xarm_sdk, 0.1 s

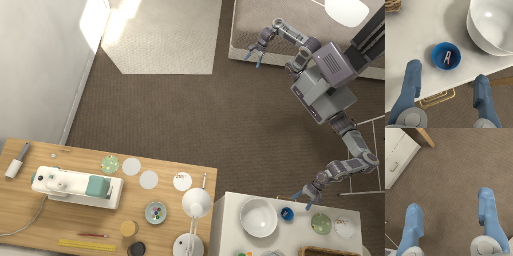R 290 -350 287, 45 18 -87, 29 -96 -5, 72. L 512 436 220, 68 27 -68, 37 -93 0, 67. Base. Camera 1079 242 1570, -20 -29 -93, -87 50 3
right.set_servo_cartesian([290.2, -350.4, 286.6, -176.9, -28.9, 15.1])
right.set_gripper_position(850)
left.set_servo_cartesian([512.2, 436.4, 219.8, 179.6, -47.1, 22.2])
left.set_gripper_position(792)
base.move(0.0, 0.0, 0.0)

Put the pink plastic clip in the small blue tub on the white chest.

right.set_servo_cartesian([290.3, -350.3, 286.6, -176.9, -28.9, 15.1])
left.set_servo_cartesian([506.4, 433.8, 225.0, 179.6, -47.7, 22.2])
left.set_gripper_position(847)
base.move(0.2, -0.1, 0.0)
